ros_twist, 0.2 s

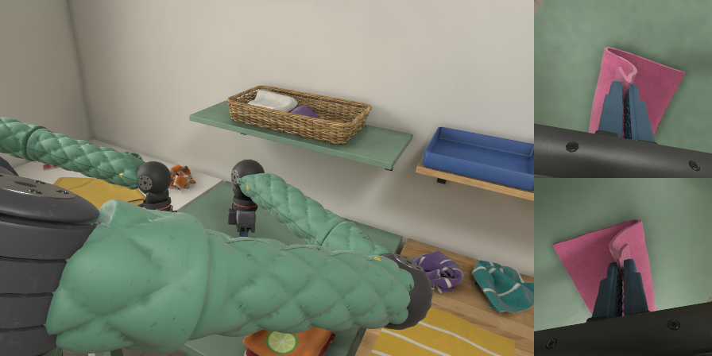R 693 -74 883, -24 -7 -97, -78 -57 24, 4. L 574 95 882, -14 -20 -97, 79 56 -23, 4. Base. Camera -31 -546 1558, 77 43 -46, 50 -87 3

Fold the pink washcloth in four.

right_twist: {linear: {x: 0.036, y: 0.028, z: -0.056}, angular: {x: -0.15, y: 0.18, z: 0.02}}
right_gripper: {position: 0.000}
left_twist: {linear: {x: 0.031, y: 0.024, z: -0.056}, angular: {x: -0.15, y: 0.20, z: 0.00}}
left_gripper: {position: 0.000}
cmd_vel: {linear: {x: 0.000, y: 0.000}, angular: {z: 0.00}}
